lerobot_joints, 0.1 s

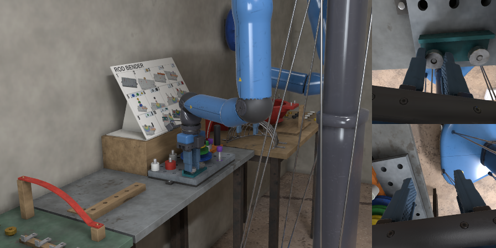R joints -14 -24 124 0 -101 -82, 281 -165 138, 0 0 -100, -99 -11 0, 58. L joints -21 -11 101 0 -90 -167, 344 113 61, 0 0 -100, -14 -99 0, 26. Torso joints 822. Base. Camera -472 1233 546, 58 -78 -23, -80 -59 -2
{"right_j1.pos": -14.2, "right_j2.pos": -23.6, "right_j3.pos": 124.1, "right_j4.pos": 0.0, "right_j5.pos": -100.7, "right_j6.pos": -82.3, "right_grip.pos": 61, "left_j1.pos": -21.2, "left_j2.pos": -11.1, "left_j3.pos": 100.7, "left_j4.pos": 0.0, "left_j5.pos": -89.7, "left_j6.pos": -167.1, "left_grip.pos": 28, "t1.pos": 822.5, "forward.pos": 0.0, "left.pos": 0.0, "turn_left.pos": 0.0}

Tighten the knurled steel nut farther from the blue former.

{"right_j1.pos": -14.3, "right_j2.pos": -23.6, "right_j3.pos": 124.1, "right_j4.pos": -0.1, "right_j5.pos": -100.7, "right_j6.pos": -82.2, "right_grip.pos": 61, "left_j1.pos": -21.0, "left_j2.pos": -11.2, "left_j3.pos": 101.0, "left_j4.pos": 0.0, "left_j5.pos": -89.9, "left_j6.pos": -167.2, "left_grip.pos": 44, "t1.pos": 822.7, "forward.pos": 0.1, "left.pos": -0.1, "turn_left.pos": 0.0}
